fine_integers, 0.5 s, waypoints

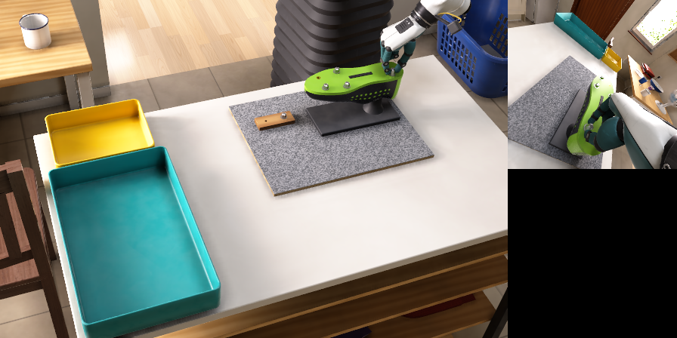R 595 -235 1012, 0 0 -100, -18 -98 0, 3, tips 14 34 124, 16 59 125, 7 45 63, -10 42 56, -22 41 51. Base. Camera 1707 -1241 2097, -62 34 -71, 45 89 4
59543,-23461,101208,31287,-2834,8,302,1385,3398,12404,1610,5924,12515,663,4478,6270,-1002,4210,5591,-2229,4094,5115,0,0,0

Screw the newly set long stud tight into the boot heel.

59496,-23446,101206,29802,10095,-59,1173,1498,2797,12404,1514,6572,12522,666,4253,6941,-994,4045,6198,-2123,3978,5584,3,2,0
